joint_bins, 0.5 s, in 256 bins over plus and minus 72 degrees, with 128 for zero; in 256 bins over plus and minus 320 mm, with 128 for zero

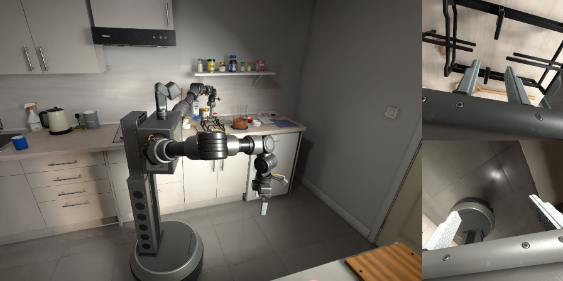R joints 120 39 -127 88 -75 24 134, 564 -386 997, 0 0 -100, 0 -100 0, 110. L joints -34 127 -49 49 -3 70 -52, 320 857 1063, 0 1 -100, 29 -96 0, 40. Torso joints 696. Base. Camera 350 -1119 1618, -1 92 -40, 100 2 1

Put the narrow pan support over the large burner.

128 128 128 128 128 128 128 255 121 123 133 130 130 120 129 93 128 128 128 128
